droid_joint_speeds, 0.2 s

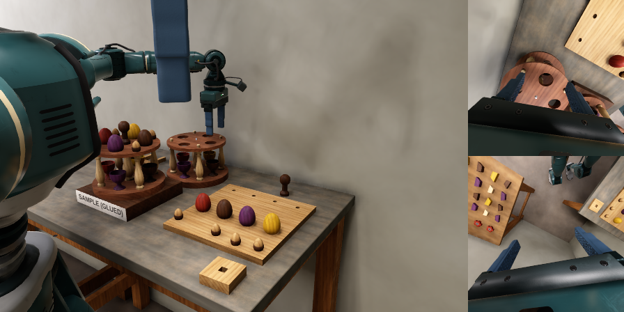R joints 6 134 27 112 -37 98 -146, 297 -291 456, 0 0 -100, 0 100 0, 110. L joints 91 84 -90 83 -90 91 -29, 399 565 182, -1 1 -100, -47 -88 0, 81. Torso joints 462. Base. Camera 303 -603 492, 12 94 -33, 99 -13 -1

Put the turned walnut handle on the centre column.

[0.00, -0.01, 0.01, 0.00, 0.00, 0.00, 0.01, 0.00, 0.35, -0.35, -0.43, -0.16, 0.10, -0.08, 0.86, 0.30, 0.000, 0.000, 0.000, 0.00]
